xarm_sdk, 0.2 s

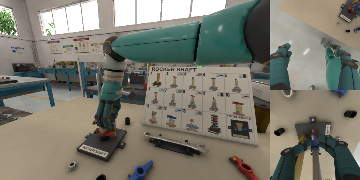R 502 121 87, -1 14 -99, -97 25 5, 17, tips 0 -18 145, 12 15 146, -12 18 147. L 271 381 344, 0 1 -100, 16 -99 -1, 126, tips 0 75 145, 12 -74 147, -12 -74 147. Base. Head 5 15. Camera 201 8 283, 96 8 -26, 9 -100 0
right.set_servo_cartesian([501.8, 120.9, 86.6, 177.2, 7.4, -104.8])
right.set_gripper_position(114)
right.move_thumb(0.0, -17.6, 144.6)
right.move_index(11.5, 15.3, 146.0)
right.move_middle(-11.5, 17.7, 146.7)
left.set_servo_cartesian([271.1, 380.8, 343.5, -179.4, -0.1, 9.2])
left.set_gripper_position(850)
left.move_thumb(0.0, 75.1, 145.4)
left.move_index(11.5, -74.0, 146.6)
left.move_middle(-11.5, -74.0, 146.6)
base.move(0.0, 0.0, 0.0)
head.move(4.9, 14.9)

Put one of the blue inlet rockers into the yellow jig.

right.set_servo_cartesian([501.7, 120.8, 92.6, 176.9, 6.8, -104.3])
right.set_gripper_position(189)
right.move_thumb(0.0, -27.6, 144.6)
right.move_index(11.5, 25.3, 146.0)
right.move_middle(-11.5, 25.7, 146.7)
left.set_servo_cartesian([271.2, 380.9, 343.5, -179.4, -0.1, 9.2])
base.move(0.1, -0.3, 0.0)
